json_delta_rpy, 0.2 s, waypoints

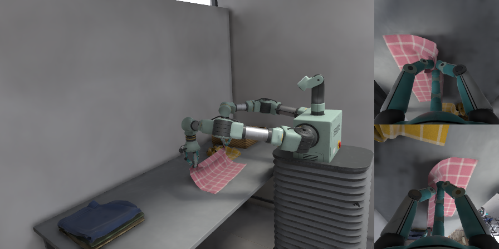R 598 -4 918, 0 13 -99, -93 37 5, 0, tips 0 -3 147, 11 1 149, 5 6 142. L 599 345 898, 0 0 -100, 89 47 0, 1, tips 0 4 146, 8 -8 146, -7 -7 146. Base. Camera -325 1475 1492, 62 -75 -24, -78 -62 -8

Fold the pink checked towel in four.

{"right": {"position": {"x": -6.5, "y": -0.9, "z": -5.4}, "rotation": {"roll": 0.0, "pitch": 0.0, "yaw": -0.2}, "grip": 0.39, "thumb": {"thumb_x": 0.0, "thumb_y": 34.2, "thumb_z": -28.2}, "index": {"index_x": -44.9, "index_y": -19.9, "index_z": -46.1}, "middle": {"middle_x": 27.6, "middle_y": -24.4, "middle_z": -35.4}}, "left": {"position": {"x": -5.2, "y": 0.2, "z": -3.2}, "grip": 0.32, "thumb": {"thumb_x": 0.0, "thumb_y": -32.8, "thumb_z": -25.9}, "index": {"index_x": -36.2, "index_y": 23.5, "index_z": -36.6}, "middle": {"middle_x": 35.4, "middle_y": 23.3, "middle_z": -36.9}}, "base": {"forward": 0.0, "left": 0.1, "turn_left": 0.0}}
